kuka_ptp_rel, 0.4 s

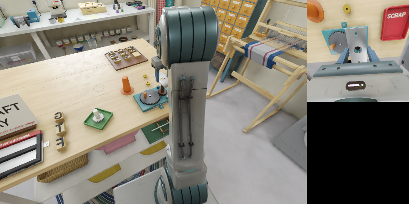R joints 10 19 -10 97 3 65 -27, 510 -152 121, 0 0 -100, 10 -99 0, 55. Torso joints 415. Base. Head -23 47. Camera -19 120 568, 63 -26 -73, -38 -92 0

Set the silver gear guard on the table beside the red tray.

PTP_REL {A1 1.39, A2 11.85, A3 0.54, A4 -19.78, A5 1.43, A6 7.98, A7 -0.05}
GRIP(45.2)
